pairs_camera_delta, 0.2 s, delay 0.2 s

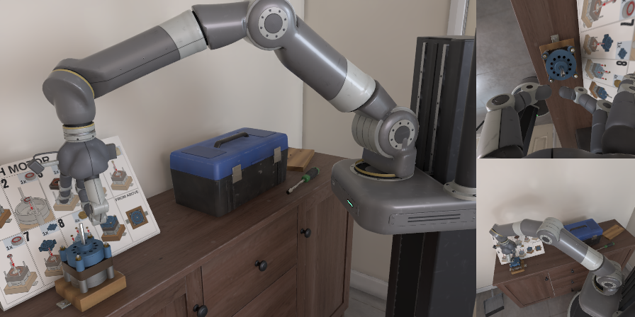R -307 125 866, 3 95 32, -57 -24 79, 12, tips 0 -19 158, 30 122 159, 0 16 160, -30 125 157. Base. Camera 555, -3 -95 -31

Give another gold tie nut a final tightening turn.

position x=-4 y=-6 z=-3 rotation rx=-0.4 ry=-11.4 rz=-3.7 grip=-1 thumb thumb_x=+0 thumb_y=+0 thumb_z=+0 index index_x=+0 index_y=+4 index_z=-4 middle middle_x=+0 middle_y=+0 middle_z=+0 ring ring_x=+0 ring_y=-1 ring_z=+0 | base forward=+0 left=+0 turn_left=+0.0
